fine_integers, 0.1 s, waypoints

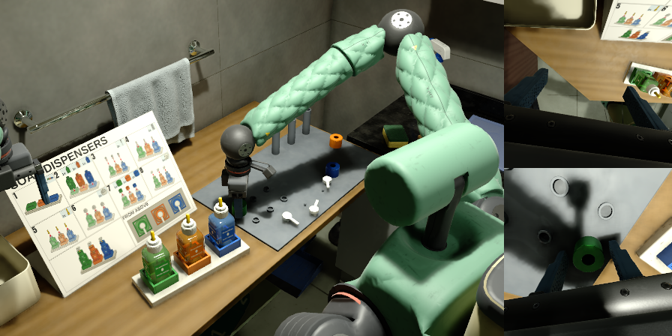R 620 18 852, -1 0 -100, -76 65 0, 59. L 598 557 1137, 0 0 -100, 0 -100 0, 110. Camera -268 643 1776, 64 -48 -59, -60 -80 -1
61979,1850,85211,13061,-28526,-53,5940,59806,55718,113739,-31414,-15,35,11000

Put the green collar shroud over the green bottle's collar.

61972,1848,85201,13068,-28582,51,5240,59807,55720,113745,-31406,-16,23,11000
